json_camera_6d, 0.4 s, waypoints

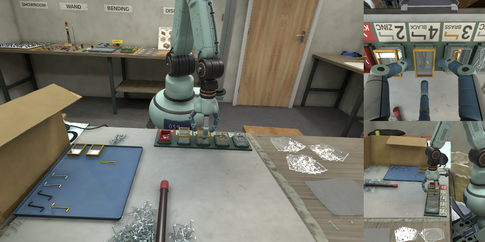R 88 41 870, -4 89 45, 85 27 -45, 61, tips 0 -39 147, 33 19 147, -33 19 146. Base. Camera 488, 4 -89 -45
{"arm": {"position": [0.088, 0.041, 0.870], "rotation": [0.518, -0.368, 0.772, 0.854, 0.269, -0.445], "gripper": 0.061, "thumb": [0.000, -0.039, 0.147], "index": [0.033, 0.019, 0.147], "middle": [-0.033, 0.019, 0.146]}, "base": [0.000, 0.000, 0.000]}

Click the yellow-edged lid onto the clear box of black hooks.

{"arm": {"position": [0.088, 0.029, 0.864], "rotation": [0.518, -0.369, 0.772, 0.854, 0.269, -0.444], "gripper": 0.061, "thumb": [0.000, -0.039, 0.147], "index": [0.033, 0.019, 0.147], "middle": [-0.033, 0.019, 0.146]}, "base": [0.000, 0.000, 0.000]}
